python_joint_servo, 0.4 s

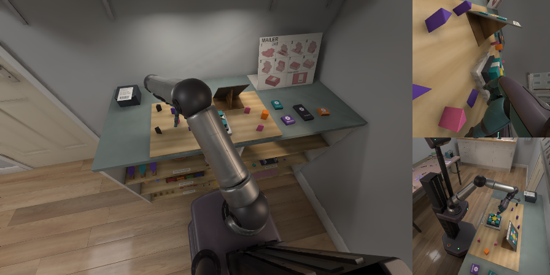R joints -25 50 1 61 -25 109 103, 510 138 868, -52 -2 -85, 4 -100 0, 71, tips 15 -12 123, 15 103 125, 6 44 75, -10 40 66, -21 39 60. Torso joints 542. Base. Head -12 54. Camera 14 140 1418, 57 -12 -81, -20 -98 0
arm.servo_j([-0.434, 0.878, 0.015, 1.065, -0.436, 1.907, 1.797])
arm.gripper.move(0.071)
arm.move_thumb(0.015, -0.012, 0.123)
arm.move_index(0.015, 0.103, 0.125)
arm.move_middle(0.006, 0.044, 0.075)
arm.move_ring(-0.010, 0.040, 0.066)
arm.move_little(-0.021, 0.039, 0.060)
torso.move(0.542)
base.move(0.000, 0.000, 0.000)
head.move(-0.204, 0.949)

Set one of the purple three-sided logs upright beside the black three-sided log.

arm.servo_j([-0.437, 0.889, 0.014, 1.109, -0.426, 1.859, 1.823])
arm.move_thumb(0.015, -0.013, 0.123)
arm.move_index(0.015, 0.106, 0.124)
arm.move_middle(0.005, 0.043, 0.075)
